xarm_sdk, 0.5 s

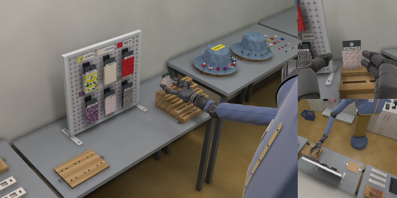R 682 -974 945, 89 -45 0, -45 -88 -12, 85, tips 0 -55 176, 15 53 178, -15 53 178. Base. Camera 221 834 2076, 26 -79 -56, -94 -34 5
arm.set_servo_cartesian([681.6, -973.5, 945.5, -90.4, -83.2, -116.6])
arm.set_gripper_position(475)
arm.move_thumb(0.0, -54.7, 176.5)
arm.move_index(15.2, 52.8, 178.3)
arm.move_middle(-15.2, 53.1, 178.0)
base.move(0.0, 0.0, 0.0)

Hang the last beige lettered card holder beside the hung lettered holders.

arm.set_servo_cartesian([672.8, -990.7, 932.7, -92.2, -83.2, -115.1])
arm.set_gripper_position(472)
arm.move_thumb(0.0, -55.0, 176.5)
arm.move_index(15.2, 52.4, 178.3)
arm.move_middle(-15.2, 53.6, 178.2)
